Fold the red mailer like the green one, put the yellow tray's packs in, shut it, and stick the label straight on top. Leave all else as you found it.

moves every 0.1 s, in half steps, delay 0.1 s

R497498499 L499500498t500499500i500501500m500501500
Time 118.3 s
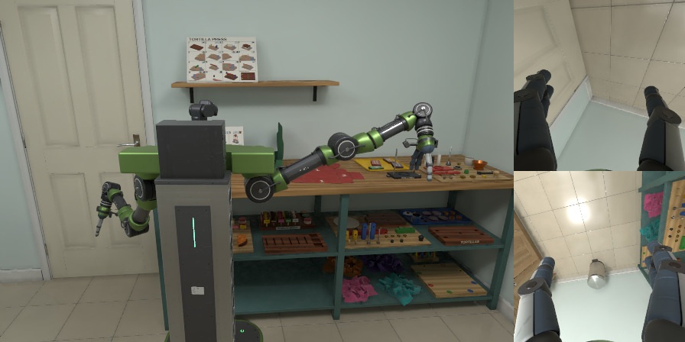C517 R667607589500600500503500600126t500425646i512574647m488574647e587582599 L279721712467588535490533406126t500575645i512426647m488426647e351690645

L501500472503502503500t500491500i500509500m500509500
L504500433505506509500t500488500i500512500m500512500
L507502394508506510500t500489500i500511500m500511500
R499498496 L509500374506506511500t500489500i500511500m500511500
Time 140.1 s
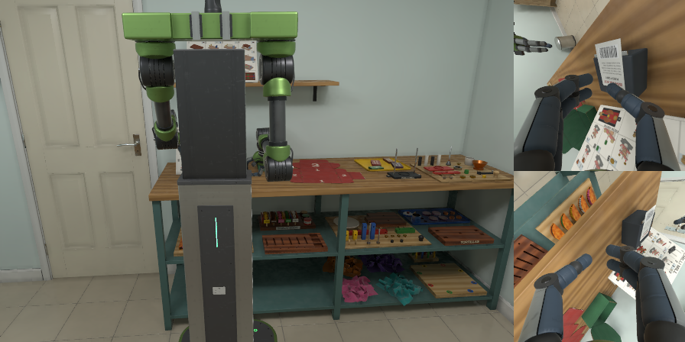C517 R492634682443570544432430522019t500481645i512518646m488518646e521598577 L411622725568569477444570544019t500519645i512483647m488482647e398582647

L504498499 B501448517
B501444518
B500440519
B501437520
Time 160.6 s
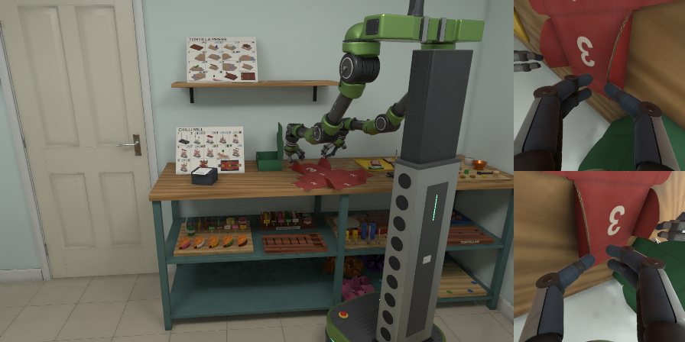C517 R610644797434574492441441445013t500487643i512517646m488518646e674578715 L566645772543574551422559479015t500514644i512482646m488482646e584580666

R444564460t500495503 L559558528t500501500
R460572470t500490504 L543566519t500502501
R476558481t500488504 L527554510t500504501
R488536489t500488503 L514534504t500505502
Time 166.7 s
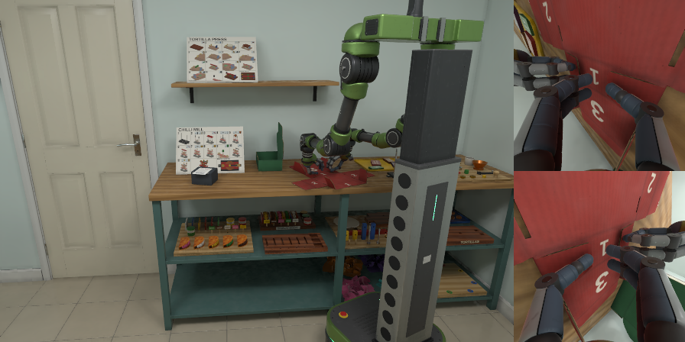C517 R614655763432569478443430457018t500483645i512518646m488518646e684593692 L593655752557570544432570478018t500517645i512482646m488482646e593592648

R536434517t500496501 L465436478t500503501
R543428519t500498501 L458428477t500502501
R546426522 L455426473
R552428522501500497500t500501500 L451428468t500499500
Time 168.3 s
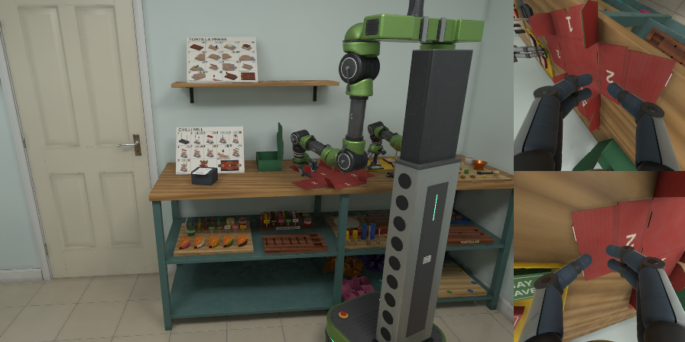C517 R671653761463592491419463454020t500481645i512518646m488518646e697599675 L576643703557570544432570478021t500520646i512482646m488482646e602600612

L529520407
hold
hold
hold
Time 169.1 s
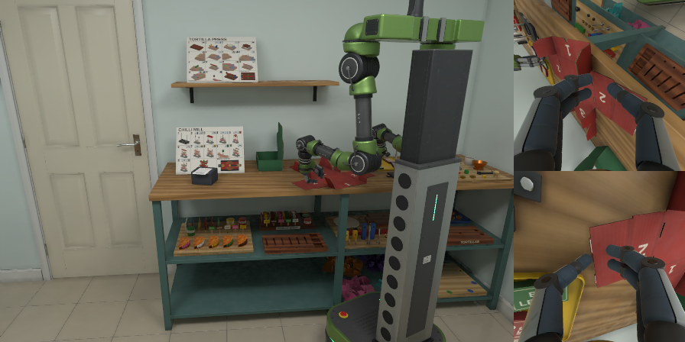C517 R675655759466594491418466454020t500481645i512518646m488518646e698599672 L580646689557570544432570478021t500520646i512482646m488482646e612598599

R494526502 L492488494
R489520500 L490486497
R485512495 L490486495
R482506490 L492486494
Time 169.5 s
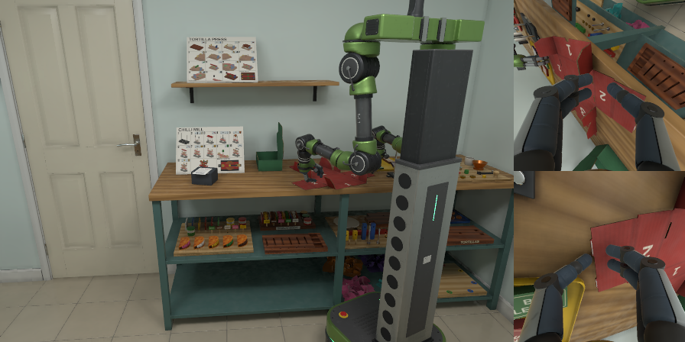C517 R674659760466594491418466454019t500481645i512518646m488518646e698599673 L579644688557570544432570478021t500520646i512482646m488482646e612599599

R475504483 L492486494
R470502481t500499501 L492486494
R467502480
R467502480t500498501
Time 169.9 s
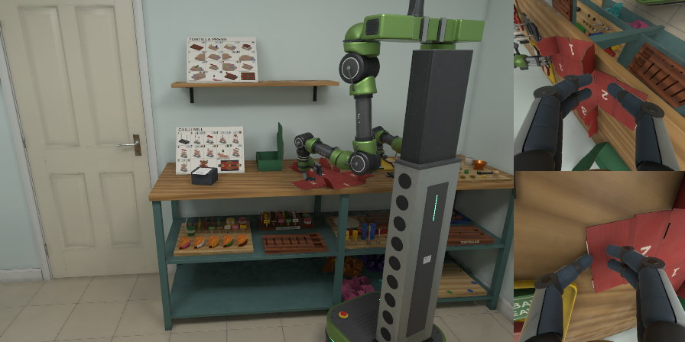C517 R670659758466594492418466454019t500482645i512518646m488518646e698599672 L578642688557570544432570478021t500520646i512482646m488482646e612599600

R470502481t500498501
R475504483 L499498498
R483504487t500498501
R490504491
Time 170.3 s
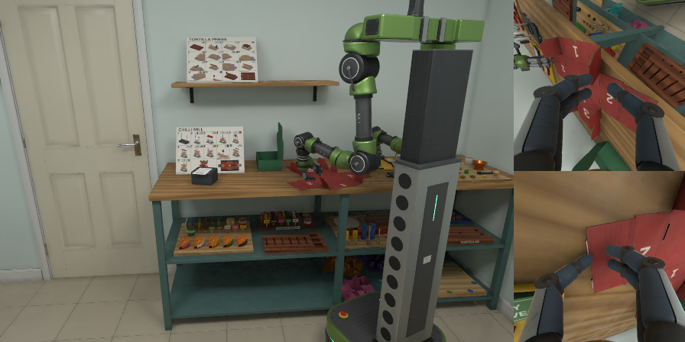C517 R666659756466594492418466454019t500482645i512518646m488518646e698599671 L577642687557570544432570478021t500520646i512482646m488482646e611599600

hold
Rt500497501
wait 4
L500500500
hold
hold
Rt500497502
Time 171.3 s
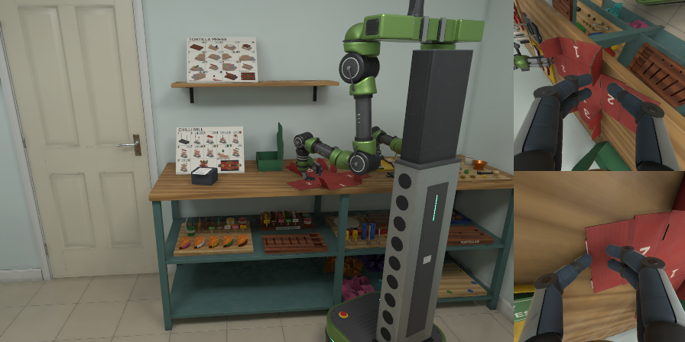C517 R665659756466594492418466454020t500481645i512518646m488518646e698599671 L577642688557570544432570478021t500520646i512482646m488482646e611599600

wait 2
L517502517500504500500
L528502532500506500500
L530502532
Rt500497501 L520502521
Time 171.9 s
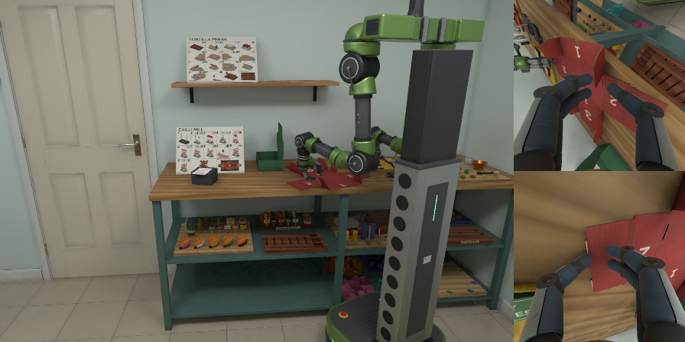C517 R665658756466594492418467454020t500481646i512518646m488518646e698599671 L579642690558570543431570479021t500520646i512482646m488482646e610599601

L514508510
L515514507
L517518507
L520518508
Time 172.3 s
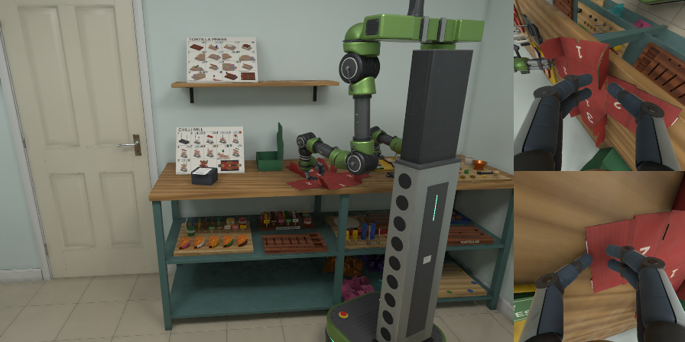C517 R665658756466594492418467454019t500481646i512518646m488518646e698599671 L582644693558570542431570480021t500520646i512482646m488482646e609599601

L515516507
L515512505
L515508505
L517500505
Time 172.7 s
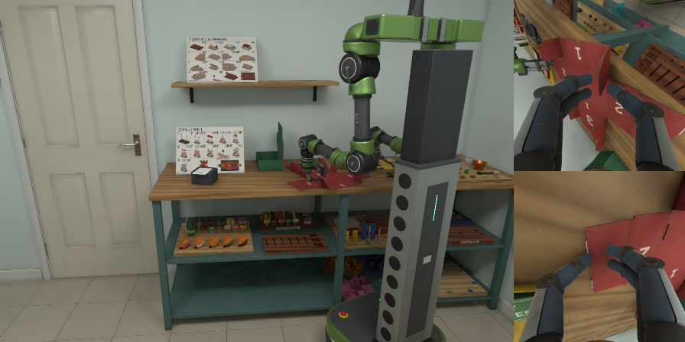C517 R665658756466594492418467454019t500481646i512518646m488518646e698599671 L584646694558570542431570480021t500520646i512482646m488482646e609599600

L517494505
L517488505
Rt500496500 L517484507
L520482508
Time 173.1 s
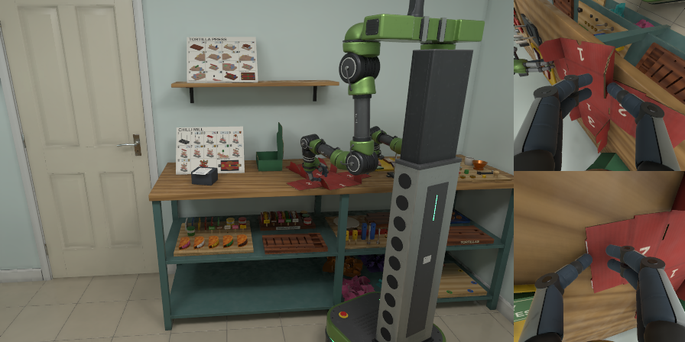C517 R665658756466594492418467454020t500481646i512518646m488518646e698599671 L587646695558570542431570480021t500520646i512482646m488482646e609599600

L527480512
L538482517
L555490525
Rt500497502 L571502534
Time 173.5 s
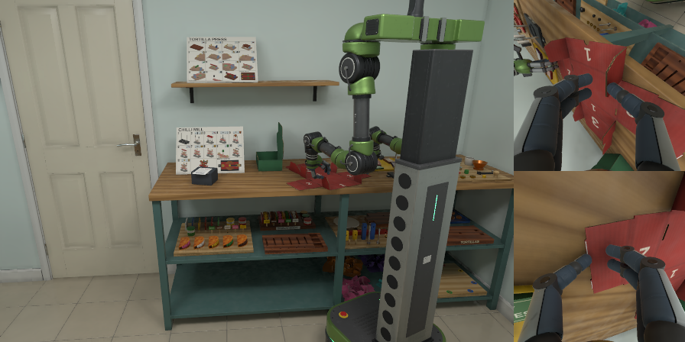C517 R665659756466594492418466454020t500480645i512518646m488518646e698599671 L591643697558570542431569480021t500520646i512482646m488482646e608599600

L579524538
L578544536
R499504496 L563566529
L548576521
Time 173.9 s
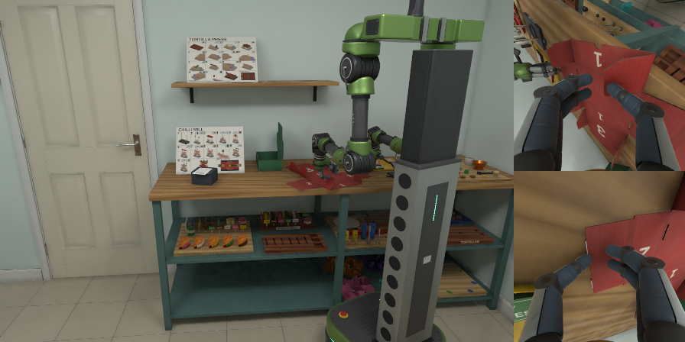C517 R665659756466594492418466454020t500481645i512518646m488518646e698599671 L603647703558570542431569479020t500520646i512482646m488482646e605599600

L530562513
L514536504
L496492495t500499499
L483458487t500501500
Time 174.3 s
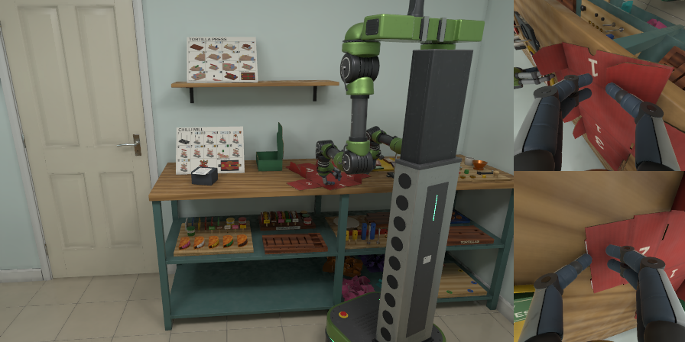C517 R665658756466594492418466454020t500481645i512518646m488518646e697599671 L607655706558570542431570480018t500517645i512482646m488482646e604599601

L469436483t500502500
L461428480
L456426477
R499504496499500503500 L449430475
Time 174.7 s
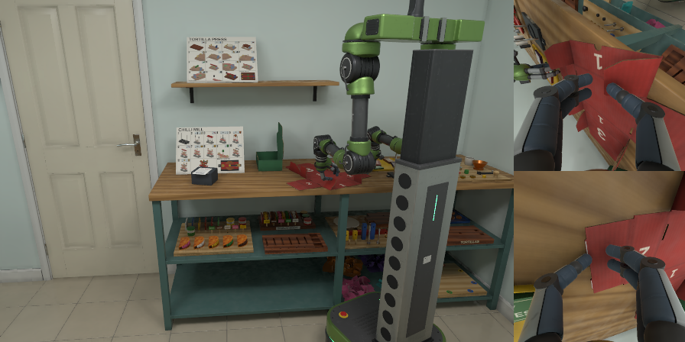C517 R665659756466594492418466454020t500481645i512518646m488518646e697599671 L603646703558570542431570480020t500519645i512482646m488482646e605599600

R502502499498500511500 L429450472500498506500
R505502502496500520500 L405476472498498513500
R508500506495498527500 L387502474498498518500
R510498509493498530500t500498501 L379516481497498516500
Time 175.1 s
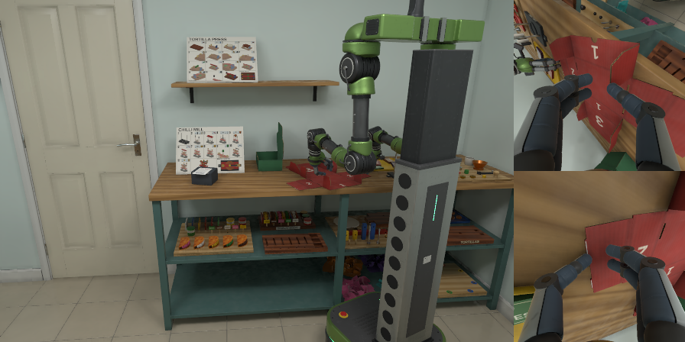C517 R665658756461592491420461454020t500481645i512518646m488518646e698599671 L591639699555572543429567479020t500519645i512482646m488482646e607599600

R510498511494498532500 L378532492496498512500
R510496511494498532500 L380542502
R510496511494498532500 L381550510495498504500
R510494509493498530500t500497501 L382554514
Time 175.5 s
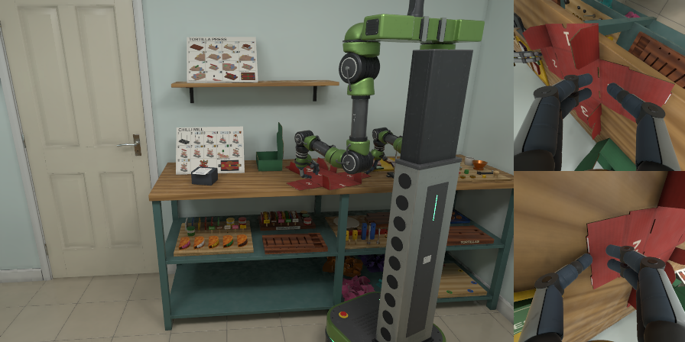C517 R666658757447584487428447455019t500481646i512518646m488518646e699599672 L572644698551576542425563477020t500519645i512482646m488482646e606600606

R506494506495498523500t500497501 L383556516496500499500
R505496502 L389552516
L417538512
hold
